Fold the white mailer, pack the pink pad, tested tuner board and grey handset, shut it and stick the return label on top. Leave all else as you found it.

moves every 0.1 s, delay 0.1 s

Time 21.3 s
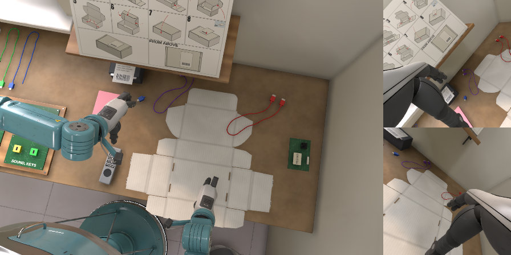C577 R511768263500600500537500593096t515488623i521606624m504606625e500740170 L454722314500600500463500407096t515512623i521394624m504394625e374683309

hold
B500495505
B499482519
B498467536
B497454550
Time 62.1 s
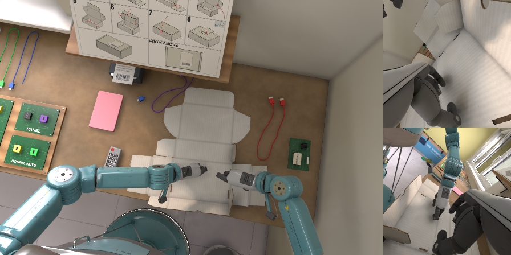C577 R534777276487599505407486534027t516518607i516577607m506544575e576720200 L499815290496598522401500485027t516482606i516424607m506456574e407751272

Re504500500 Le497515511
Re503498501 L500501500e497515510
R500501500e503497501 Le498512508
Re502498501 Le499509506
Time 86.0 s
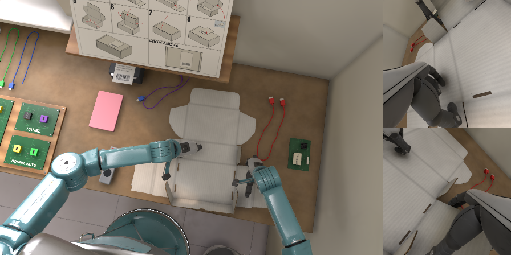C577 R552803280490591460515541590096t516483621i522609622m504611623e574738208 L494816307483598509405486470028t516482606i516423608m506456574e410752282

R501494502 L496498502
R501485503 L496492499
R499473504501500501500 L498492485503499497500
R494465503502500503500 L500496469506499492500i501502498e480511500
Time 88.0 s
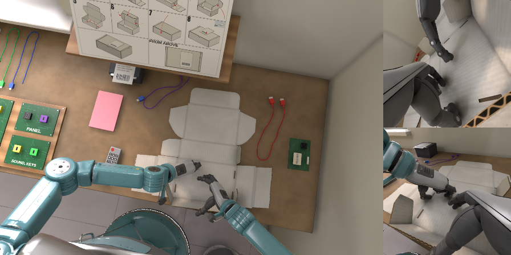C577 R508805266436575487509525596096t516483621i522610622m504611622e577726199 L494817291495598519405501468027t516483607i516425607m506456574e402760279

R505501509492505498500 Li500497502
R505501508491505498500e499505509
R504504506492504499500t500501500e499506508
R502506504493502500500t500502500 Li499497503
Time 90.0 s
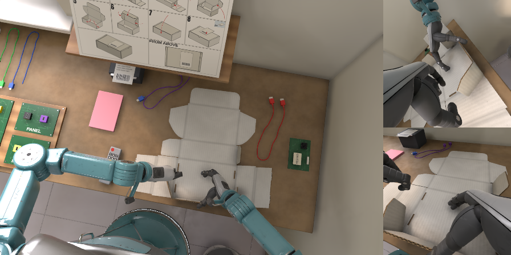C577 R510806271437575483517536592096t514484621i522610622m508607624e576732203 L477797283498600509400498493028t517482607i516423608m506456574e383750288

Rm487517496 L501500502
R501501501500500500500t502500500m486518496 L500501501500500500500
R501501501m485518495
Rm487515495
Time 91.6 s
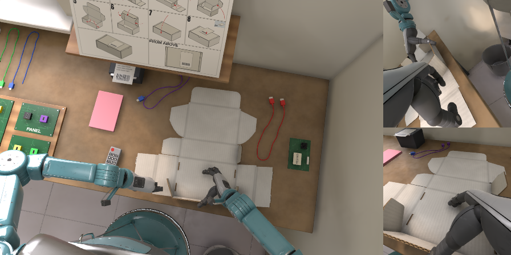C577 R511807272437576483519536592096t515482620i522610622m508615620e576732203 L460810273498600500401498511027t517482607i516423608m506456574e366753284

Rm487499504 L514510509498500500500
Rm486498504 L516506510498500500500
L515504509497500501500
Rt500503500m485498503 L517503508496500501500
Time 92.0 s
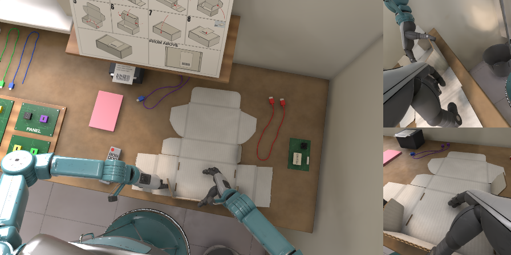C577 R512806272438576484519535592096t515483621i522610622m508614622e576732203 L465814276498600498401498511027t517482607i516424608m506456574e371755284

Rm485497503 L522502507495500501500
Rm485497503 L526502504492500501500i500500499
Rm484496503 L529501499488500501500
Rt499500501 L529501492487499502500
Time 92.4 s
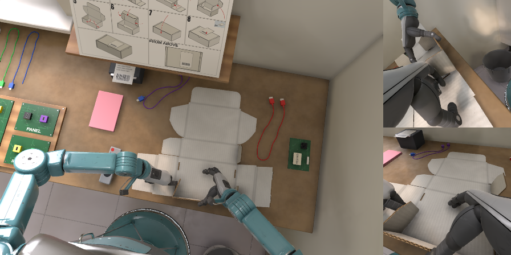C577 R511806272438577484519535592096t515485620i522610622m507613622e576732203 L474815277496599488401498512027t517482607i516424607m506456574e380755285

Rm483495503 L527502485487500502500e530503496
Rt500500501 L524502481490500501500e525503495
Rm484495502 L521502481494500501500
Rt501501500m484494502 L517502483
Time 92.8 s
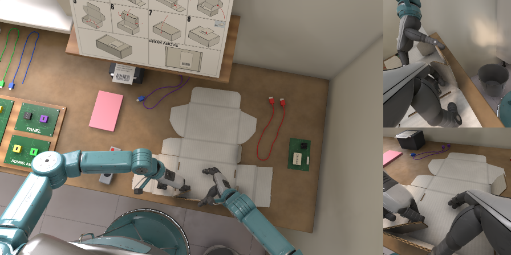C577 R511806272438576484518534592096t514483621i522610622m505613623e576732203 L485815270495596472401498512027t517482607i516424607m506456574e393757284

Rm484494502 L514502487498500500500
L509501493i500500501
Rm484494502 L504501497
L491500509502501500500i499497502
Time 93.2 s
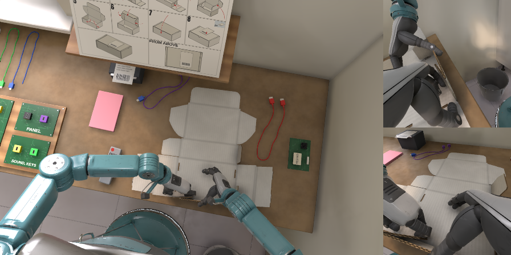C577 R511806272438576484518534592096t514483620i522610622m504612622e576732203 L489815266494595469401498511026t517482607i517427607m506456574e398758282

Rt502501501m484494503 L478499522504501500500i499496501
L471499528508500499500i499497500
L472499523512500498500i500499500
Rt502502501m485493503 L473499515514500498500i500501500
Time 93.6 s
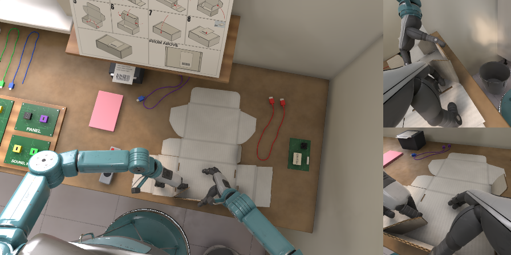C577 R511806272438576484518534592096t514482620i522610622m504612623e576732203 L480815274496597477401498511028t517482607i516422608m506456574e391756284

Rm485493502 L472499509513500499500
Rt503503500 L471497504510500499500e468493503
L472494500506500499500
L481495499503500500500
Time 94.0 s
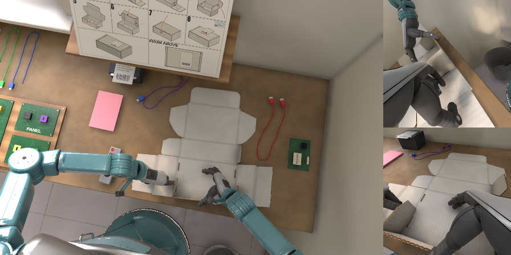C577 R511806273437576484518534592096t515484620i522610622m504612622e576732203 L468814278498600495401499511027t517482607i516424608m506456574e377754286

hold
hold
Rt501500501
Rt501499501m485493503
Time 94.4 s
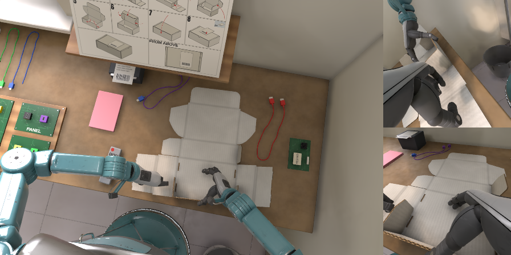C577 R511806273437576484518534592096t516484620i522610622m504612622e576732203 L465813277498600496401498511027t517482607i516424608m506456574e371753285

hold
Rt500501500
Rt500501500m485492503
Rt500501500
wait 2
L504500510501497499500
L508499522503493498500
L513497538506488497500
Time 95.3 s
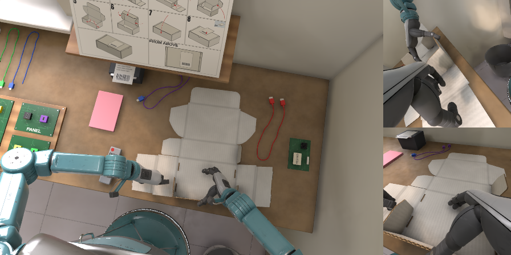C577 R511806273438576484518534592096t516483621i522610622m504612622e576732203 L466812280499600497400499508027t517482607i516424608m506456574e372753286

Rt499500500m486492503 L517497551508483496500
L519497558509481495500
L519499557509481494500
L515505546508485495500
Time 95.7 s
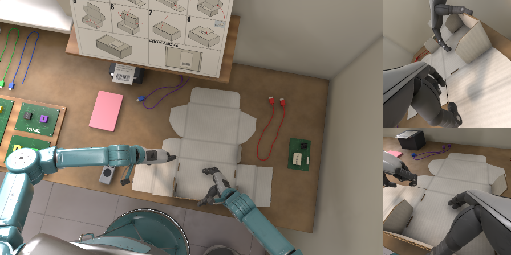C577 R511806273437576484518534592096t515483620i522610622m504612622e576732203 L473811302504600509401506484027t517482607i516424608m506456574e375754285

L511512532506489497500
L507514516
L503513506501498499500e505503498
Rm486491504 L502511501
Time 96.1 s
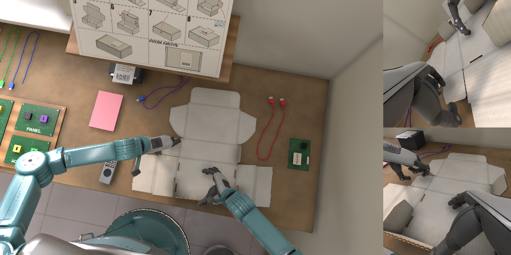C577 R511806273437576484518534592096t515483620i522610622m504612622e576732203 L477815313507598516405511472027t517482607i516424608m506456574e381757284

L503508501
L505505500
L506503500
L507503499t499501500
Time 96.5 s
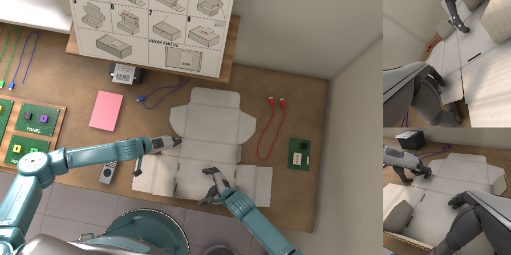C577 R511806273438576484518534592096t515483620i522610622m504611623e576732203 L478817313507598516405511472027t516482606i516424608m506456574e382758283

L506503500t500501500
L505503500
Rt501500500
Rm486491503
Lt501498499
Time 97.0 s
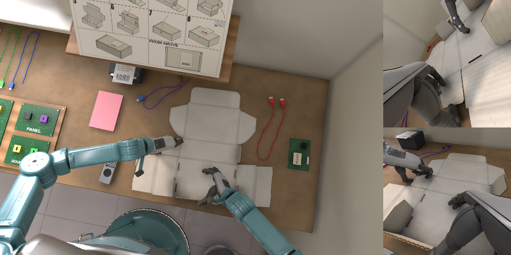C577 R511806273438577484518534592096t515483620i522610622m504611623e576732203 L479817313506598516405511472029t515484607i516424608m506456574e384758283

Lt502498499
L503501500t502497499
Rm487491502 L504499500
L505495500501500497500
L505491499503500495500t502497499
L507485499504499493500
L509481498505499492500
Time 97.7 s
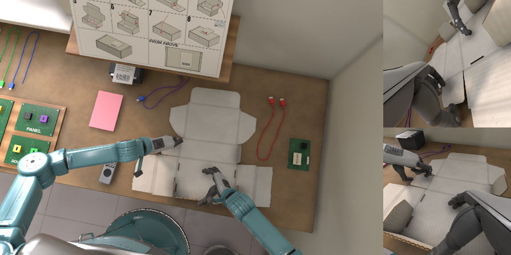C577 R511806273438576484518534592096t515483620i522610622m504611622e576732203 L479814313510598519405515472029t516484607i516424608m506456574e382758283

L512478498504500493500t502496498
Rm487493504 L515479497504500495500
L519481497503499497500t502496498
Rm488494504 L522486497503499499500
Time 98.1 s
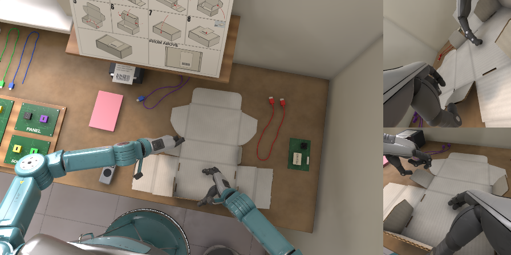C577 R511806272438577484518535592096t516483620i522610622m503610622e576732203 L483805313518595526407525472027t516482606i516424608m506456574e380759282

Rt499500500 L524491497503499499500
L525496498503499499500
L525502498502499500500t501501500
Rm488495503 L524507498502499502500t501503501
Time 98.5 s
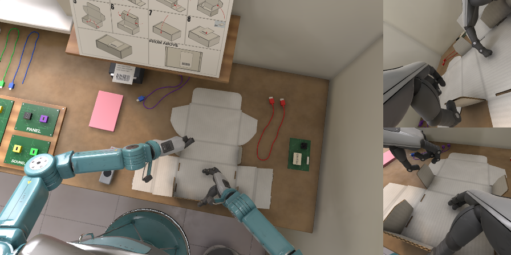C577 R511806272438577484518534592096t515482620i522610622m503610623e576732203 L492799312519594529408527473023t517478605i516424608m506456574e388759282

L523514499502499505500
L522519499501499507500t500505502e531496496
Rt500501500 L523516498501499507500t500504501e532490499
Rm488496503 L522514497502499508500t500503501e532486499
